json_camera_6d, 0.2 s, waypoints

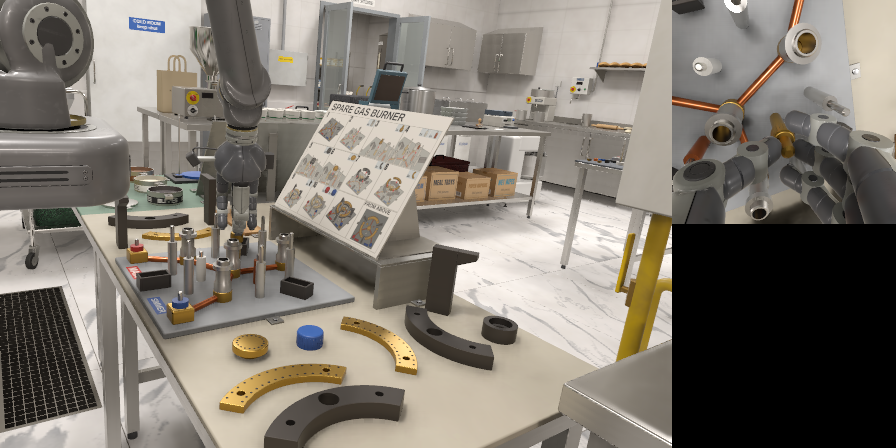R -203 -4 1076, -12 89 43, -24 -45 86, 8, tips 0 -14 175, 30 9 176, 0 18 178, -30 7 176. Base. Camera 405, 8 -96 -27
{"arm": {"position": [-0.203, -0.004, 1.076], "rotation": [-0.964, -0.001, -0.266, -0.237, -0.449, 0.861], "gripper": 0.008, "thumb": [0.000, -0.014, 0.175], "index": [0.030, 0.009, 0.176], "middle": [0.000, 0.018, 0.178], "ring": [-0.030, 0.007, 0.176]}, "base": [0.000, 0.000, 0.000]}

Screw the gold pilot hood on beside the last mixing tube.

{"arm": {"position": [-0.206, -0.002, 1.077], "rotation": [-0.908, -0.172, 0.382, 0.419, -0.381, 0.824], "gripper": 0.000, "thumb": [0.000, -0.008, 0.173], "index": [0.030, 0.009, 0.176], "middle": [0.000, 0.006, 0.174], "ring": [-0.030, 0.007, 0.176]}, "base": [0.000, 0.000, 0.000]}
